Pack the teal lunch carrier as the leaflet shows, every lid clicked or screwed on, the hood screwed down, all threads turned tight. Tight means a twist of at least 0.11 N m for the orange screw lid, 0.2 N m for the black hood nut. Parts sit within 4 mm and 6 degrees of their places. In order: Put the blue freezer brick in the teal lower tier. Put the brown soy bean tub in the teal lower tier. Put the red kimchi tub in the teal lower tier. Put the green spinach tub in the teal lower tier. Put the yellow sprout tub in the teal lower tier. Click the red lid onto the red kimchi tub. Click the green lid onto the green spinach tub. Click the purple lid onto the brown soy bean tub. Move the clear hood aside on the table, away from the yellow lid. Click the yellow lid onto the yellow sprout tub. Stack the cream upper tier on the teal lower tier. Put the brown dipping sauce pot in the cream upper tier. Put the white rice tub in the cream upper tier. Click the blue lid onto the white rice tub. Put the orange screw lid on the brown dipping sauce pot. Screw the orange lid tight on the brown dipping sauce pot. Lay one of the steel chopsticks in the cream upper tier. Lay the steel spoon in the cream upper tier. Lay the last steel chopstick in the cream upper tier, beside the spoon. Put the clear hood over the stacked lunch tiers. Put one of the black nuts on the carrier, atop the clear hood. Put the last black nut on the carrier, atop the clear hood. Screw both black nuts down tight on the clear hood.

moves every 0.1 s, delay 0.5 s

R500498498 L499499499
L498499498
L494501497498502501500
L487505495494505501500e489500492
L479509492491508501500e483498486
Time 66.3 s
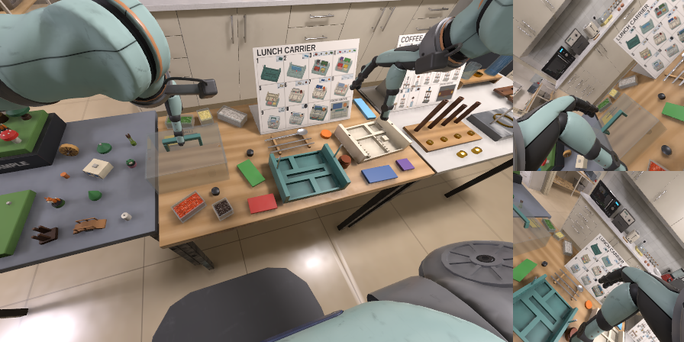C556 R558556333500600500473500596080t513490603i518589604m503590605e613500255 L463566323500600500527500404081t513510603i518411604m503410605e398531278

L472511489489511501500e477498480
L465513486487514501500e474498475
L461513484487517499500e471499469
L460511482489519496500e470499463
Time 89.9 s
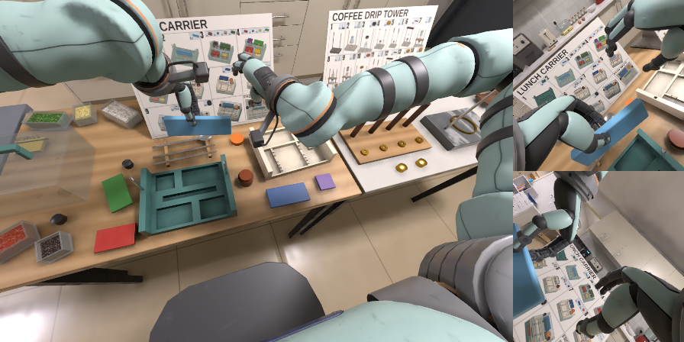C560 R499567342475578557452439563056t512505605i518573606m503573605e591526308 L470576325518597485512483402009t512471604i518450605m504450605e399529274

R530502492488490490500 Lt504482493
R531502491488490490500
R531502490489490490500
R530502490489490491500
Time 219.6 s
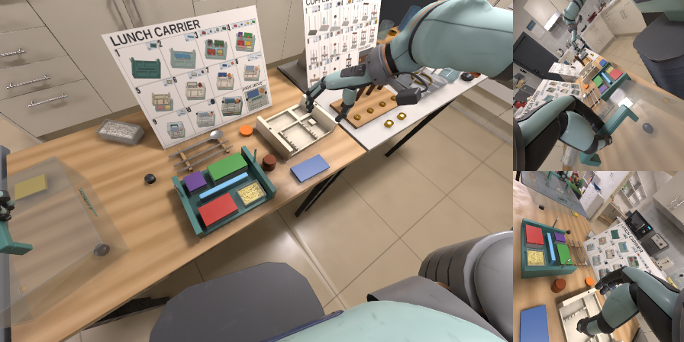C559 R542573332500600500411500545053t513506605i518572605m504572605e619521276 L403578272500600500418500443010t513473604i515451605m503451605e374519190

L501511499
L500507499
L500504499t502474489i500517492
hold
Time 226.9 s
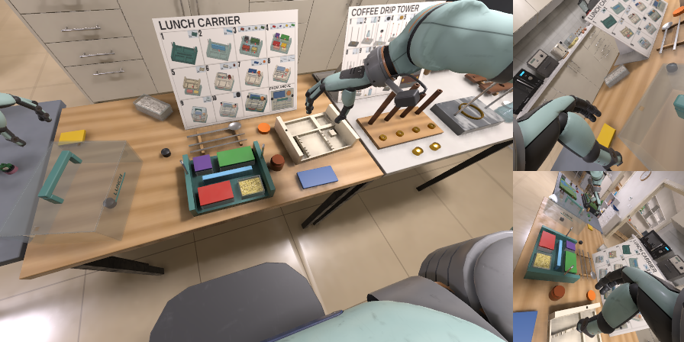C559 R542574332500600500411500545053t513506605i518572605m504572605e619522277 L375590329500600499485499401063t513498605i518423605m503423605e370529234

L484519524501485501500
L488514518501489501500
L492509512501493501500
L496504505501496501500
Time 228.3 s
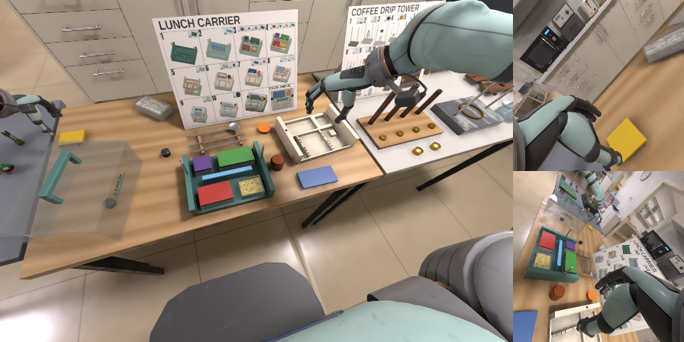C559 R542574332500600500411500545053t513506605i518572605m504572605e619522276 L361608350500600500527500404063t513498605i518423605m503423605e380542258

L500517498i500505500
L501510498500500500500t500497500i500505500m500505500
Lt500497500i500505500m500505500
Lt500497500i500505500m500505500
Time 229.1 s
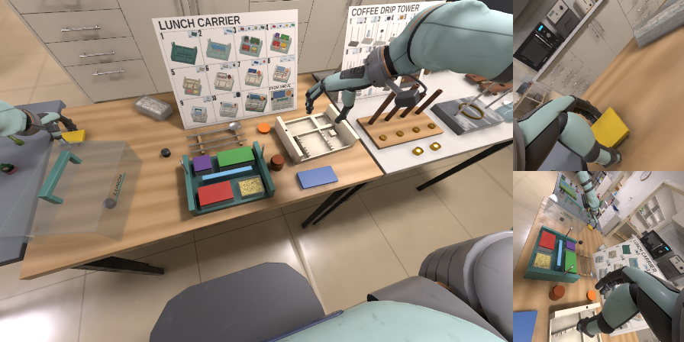C559 R542574332500600500411500545053t513506605i518572605m504572605e619522276 L362623350500600500526500404055t513496605i518429605m503428605e382551261

Lt501480498i500512498m501504498
Lt501480498m501506498
Lt501480498i499514498m500508499
Lm500508499
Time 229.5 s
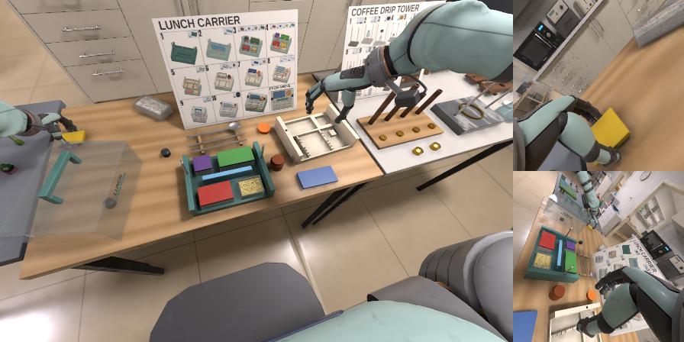C559 R542574332500600500411500545053t513506605i518572605m504572605e619522276 L362623350500600500527500404050t513495605i518433605m503433606e382551261

hold
Lt501479497i500513498
hold
hold
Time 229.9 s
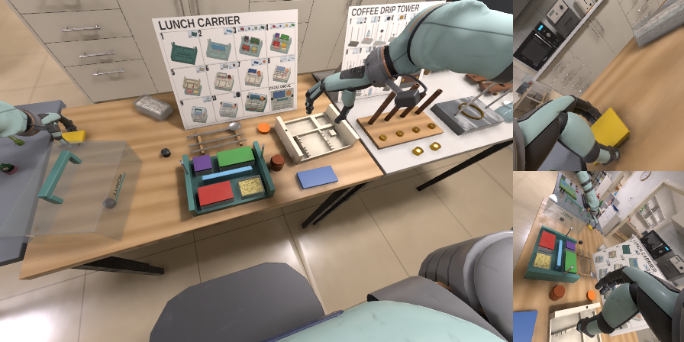C559 R542574332500600500411500545053t513506605i518572605m504572605e619522276 L362623350500600500527500404047t513493605i518433605m504433605e382551261

L501489498
L501478499
L503467499
L508460499
L523465502
L538476505e506476506
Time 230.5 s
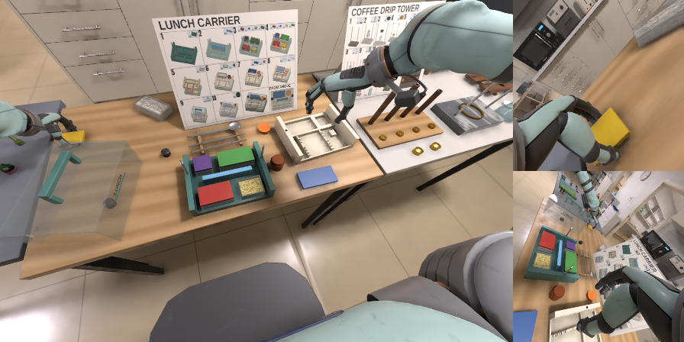C559 R542574332500600500411500545053t513506605i518572605m504572605e619522276 L362623350500600500527500404047t513493605i518434605m503433605e382551261

L547487506
L551495507
L552499506
L552499504
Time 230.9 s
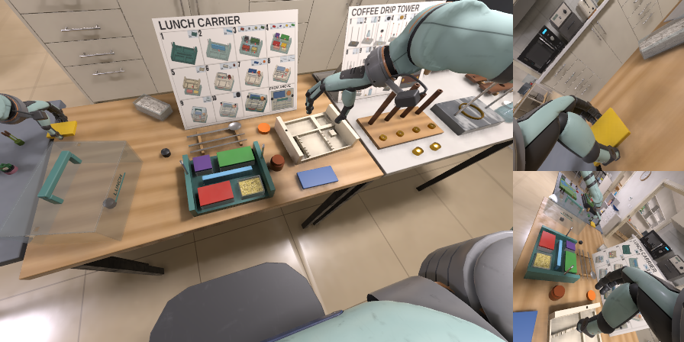C559 R542574332500600500411500545053t513506605i518572605m504572605e619522276 L364611350500600500527500404047t513493605i518434605m503433605e380543258

L552499501
L552499497e516493516
L552499493
L551500489
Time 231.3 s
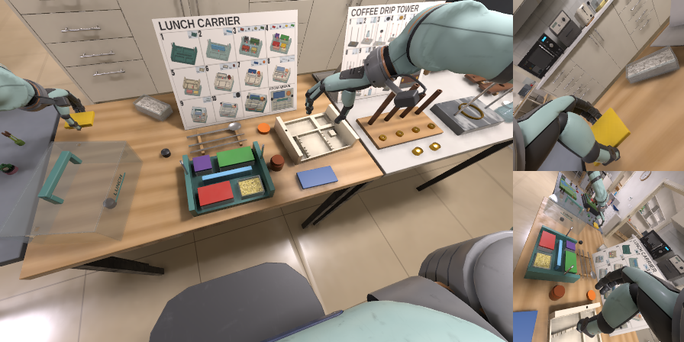C559 R542574332500600500411500545053t513506605i518572605m504572605e619522276 L383605353500600500527500404047t513493605i518434605m503433605e383534261

L549500485
L548499481
L547499478
L546499476e516494511
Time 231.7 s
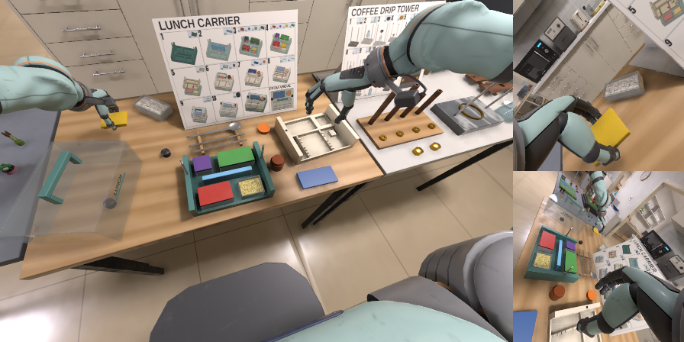C559 R542574332500600500411500545053t513506605i518572605m504572605e619522276 L406605354500600500527500404047t513493605i518434605m503433605e389530267

L545499475e519492512
L546499475
L546500475
L545500474
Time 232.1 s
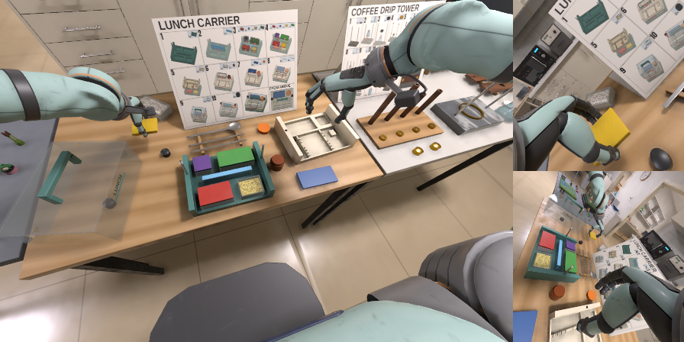C559 R542574332500600500411500545053t513506605i518572605m504572605e619522276 L428605347500600500527500404047t513493605i518434605m503433605e394527271

L545499474
L545499475
L545499474e539496514
L545499474t502479498e542495512
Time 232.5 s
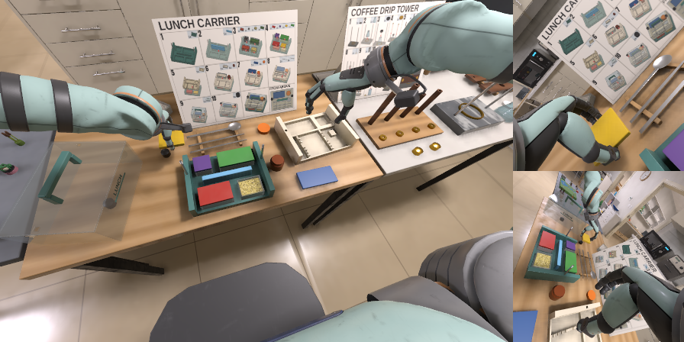C559 R542574332500600500411500545053t513506605i518572605m504572605e619522276 L448606337500600500527501404047t513493605i518434605m503433605e402524276

L545499475
L545499475
L542499476
L537500479
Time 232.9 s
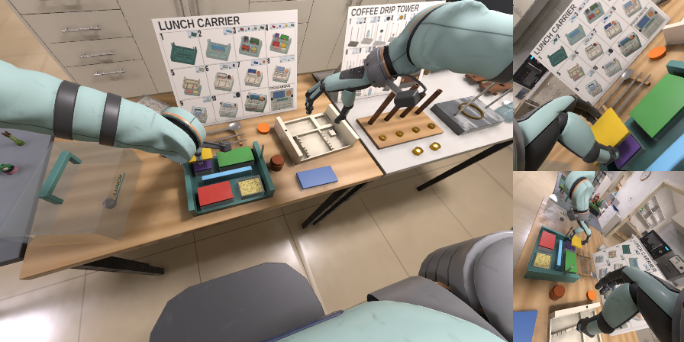C559 R542574332500600500411500545053t513506605i518572605m504572605e619522276 L469606326500600500527500404047t513493605i518434605m503433605e415523282

L526504484
L515507491
L506505495
hold
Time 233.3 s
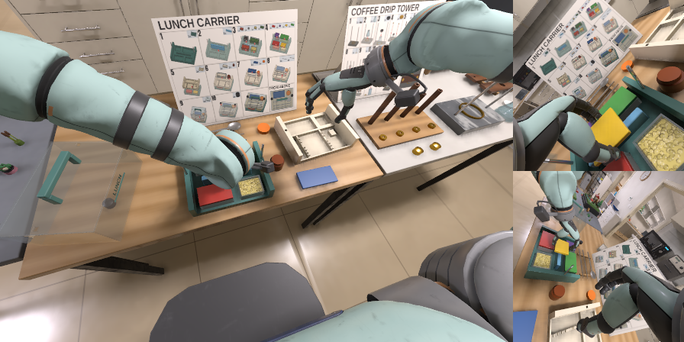C559 R542574332500600500411500545053t513506605i518572605m504572605e619522276 L489606314500600500527500404047t514493605i518434605m503433605e434520286

hold
hold
hold
hold
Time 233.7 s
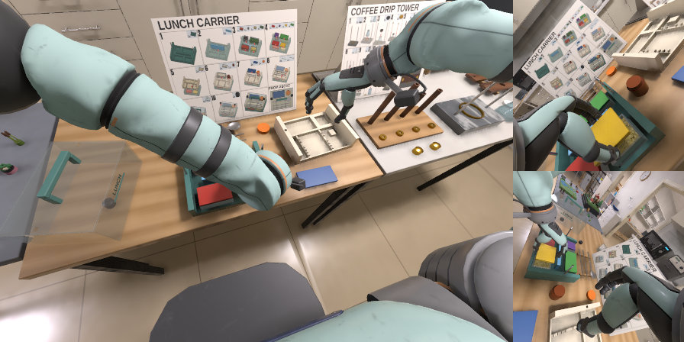C559 R542574332500600500411500545053t513506605i518572605m504572605e618522276 L501608308499600500527500404047t514493605i518434605m503433605e446521286

hold
L498499500
hold
hold
hold
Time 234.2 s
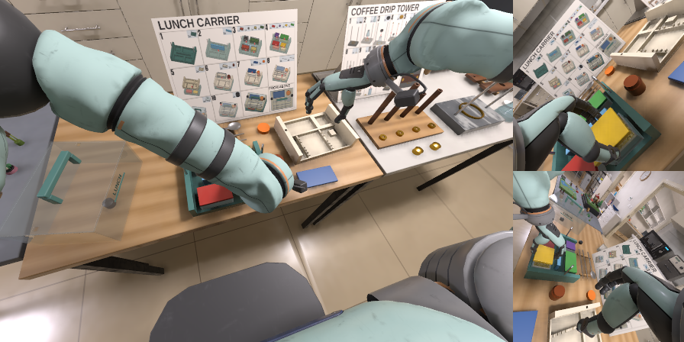C559 R542574332500600500411500545053t513506605i518572605m504572605e618522276 L501609307500600500527500404047t514493605i518434605m503433605e447522286

L499499499
L499502499500499499500
L499504500
L499504501500500499500
L498503500
L498503500500500499500
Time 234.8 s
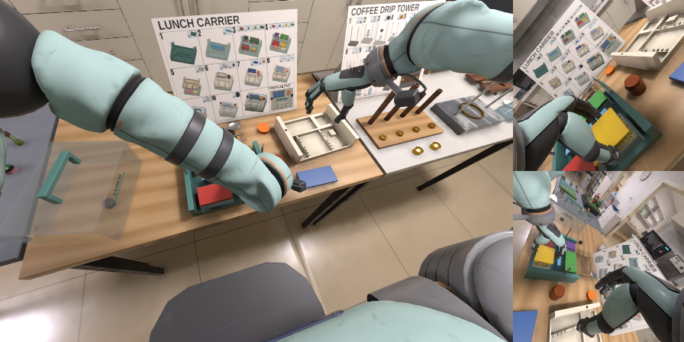C559 R542574332500600500411500545053t513506605i518572605m504572605e618522276 L501609308500600500527500404047t514493605i518434605m503433605e447522286

L499504500
L499504499
L499504499
L499504499
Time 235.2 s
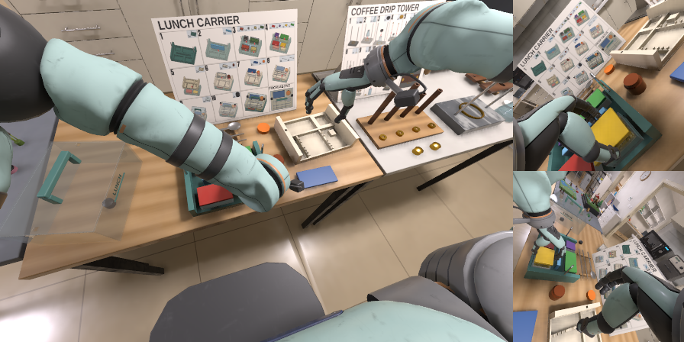C559 R542574332500600500411500545053t513506605i518572605m504572605e618522276 L501611308501600500527499404047t514493605i518434605m503433605e446523287

L500504499
L499503499
L499498499
hold
